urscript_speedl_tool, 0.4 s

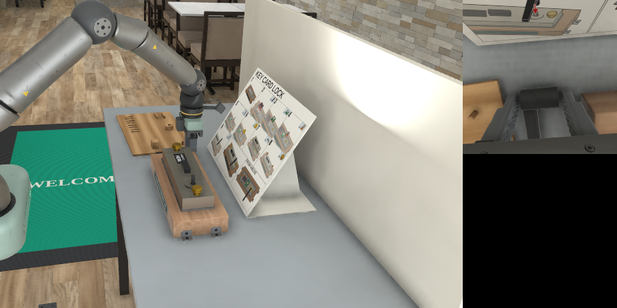R -85 638 1349, 0 100 -1, 28 0 -96, 49. Base. Camera 656, 3 43 90, 100 -6 0

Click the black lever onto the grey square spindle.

speedl(in_tool([-0.047, -0.027, -0.028, 0.01, 0.13, -0.01]), a=5)
rq_move(140)
set_base([0.000, 0.000, 0.000])
